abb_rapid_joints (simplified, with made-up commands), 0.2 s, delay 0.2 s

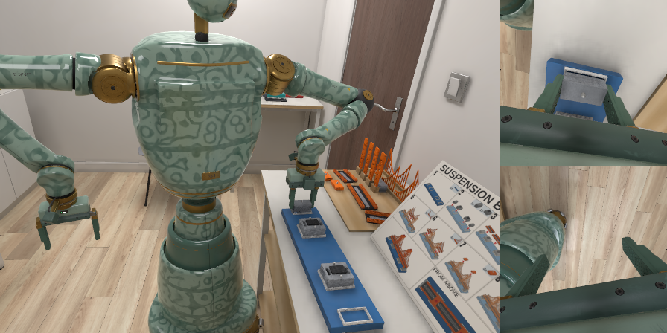R joints -6 100 -58 137 41 -47 85, 152 -398 790, 0 0 -100, 0 -100 0, 110. L joints 53 73 -88 141 76 -91 -95, 258 273 830, 2 0 -100, 26 97 0, 57. Torso joints 327. Base. Camera 965 -249 1376, -81 38 -44, 40 92 5
T_ROB_R: MoveAbsJ [-5.7,100.4,-58.0,137.2,41.5,-47.0,84.8], v10, fine, tool0;
T_ROB_R: g_MoveTo 110.0;
T_ROB_L: MoveAbsJ [53.3,72.8,-87.6,141.3,76.0,-90.5,-95.0], v10, fine, tool0;
T_ROB_L: g_MoveTo 57.3;
Set_torso [327.3];
Set_base [0.0,0.0,0.0];

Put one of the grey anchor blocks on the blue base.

T_ROB_L: MoveAbsJ [52.5,72.3,-87.9,140.2,74.6,-89.5,-95.6], v30, fine, tool0;
T_ROB_L: g_MoveTo 54.4;
Set_base [-0.2,0.1,0.0];
